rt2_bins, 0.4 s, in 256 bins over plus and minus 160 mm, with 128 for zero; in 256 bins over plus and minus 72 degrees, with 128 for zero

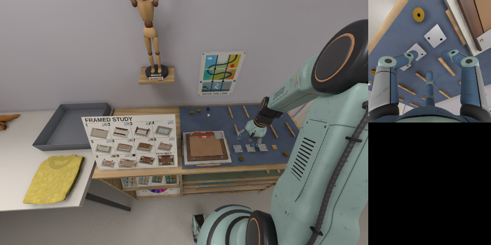R 394 -166 92, 0 1 -100, 94 33 0, 55, tips 0 -35 147, 30 18 147, -30 18 147. Base. Camera 43 205 737, 60 -4 -80, -7 -100 0

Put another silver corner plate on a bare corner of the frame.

0 115 103 111 128 128 98 157 128 128 128 128 128 128 128 128 128 128 128 128
